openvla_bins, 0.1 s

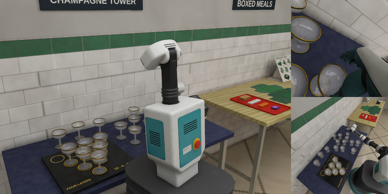R 176 92 1836, 0 94 33, -30 -31 90, 96, tips 15 -12 123, 21 106 124, 4 107 126, -12 107 122, -28 101 104. Base. Camera 825, 0 -94 -33

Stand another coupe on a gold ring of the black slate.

128 133 130 128 128 128 255 128 128 128 128 128 128 128 128 128 128 128 128 128 128 128 128 128 128
